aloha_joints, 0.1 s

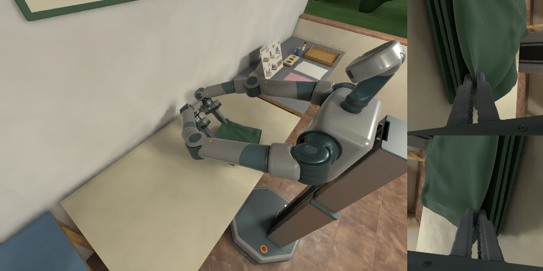R joints 77 -2 -116 29 -58 114 -74, 579 -103 68, -75 -16 -64, 62 17 -77, 8. L joints 67 16 -84 58 113 -105 -30, 533 70 67, -74 -19 -65, -62 -17 76, 7. Torso joints 760. Base. Camera 159 719 955, 39 -54 -75, -77 -63 5
[1.175, 0.271, -1.469, 1.018, 1.981, -1.833, -0.529, 0.05, 1.342, -0.038, -2.032, 0.497, -1.008, 1.986, -1.285, 0.06, 0.760, 0.000, 0.000, 0.000]

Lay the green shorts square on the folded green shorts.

[1.175, 0.271, -1.469, 1.017, 1.980, -1.834, -0.529, 0.05, 1.341, -0.041, -2.032, 0.491, -1.009, 1.987, -1.288, 0.05, 0.760, 0.000, 0.000, 0.000]
